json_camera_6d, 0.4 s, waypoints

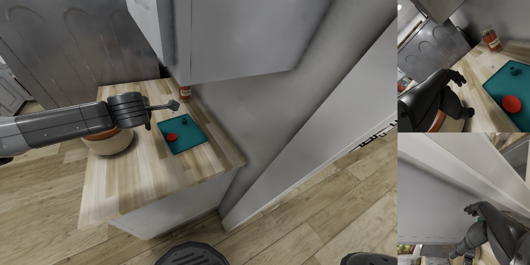R 147 -129 25, -80 -45 40, 55 -25 80, 96, tips 15 -12 123, 21 106 124, 4 106 125, -13 107 122, -28 104 102. L -197 -53 508, -16 45 88, 28 87 -40, 64, tips 14 -7 125, 24 -86 126, 7 -86 125, -9 -40 66, -21 -39 59. Base. Camera 461, 6 -69 -72
{"right": {"position": [0.147, -0.129, 0.025], "rotation": [0.261, -0.856, -0.446, 0.547, -0.249, 0.799], "gripper": 0.096, "thumb": [0.015, -0.012, 0.123], "index": [0.021, 0.106, 0.124], "middle": [0.004, 0.106, 0.125], "ring": [-0.013, 0.107, 0.122], "little": [-0.028, 0.104, 0.102]}, "left": {"position": [-0.197, -0.053, 0.508], "rotation": [0.946, -0.186, 0.265, 0.284, 0.871, -0.401], "gripper": 0.064, "thumb": [0.014, -0.007, 0.125], "index": [0.024, -0.086, 0.126], "middle": [0.007, -0.086, 0.125], "ring": [-0.009, -0.040, 0.066], "little": [-0.021, -0.039, 0.059]}, "base": [0.000, 0.000, 0.000]}

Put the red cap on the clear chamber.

{"right": {"position": [0.148, -0.130, 0.025], "rotation": [0.260, -0.856, -0.446, 0.547, -0.250, 0.799], "gripper": 0.096, "thumb": [0.015, -0.012, 0.123], "index": [0.021, 0.106, 0.124], "middle": [0.004, 0.106, 0.125], "ring": [-0.013, 0.107, 0.122], "little": [-0.028, 0.104, 0.102]}, "left": {"position": [-0.119, -0.007, 0.568], "rotation": [0.909, -0.260, 0.325, 0.412, 0.677, -0.610], "gripper": 0.064, "thumb": [0.015, -0.007, 0.125], "index": [0.024, -0.086, 0.126], "middle": [0.006, -0.086, 0.125], "ring": [-0.010, -0.040, 0.065], "little": [-0.021, -0.039, 0.059]}, "base": [0.000, 0.000, 0.000]}
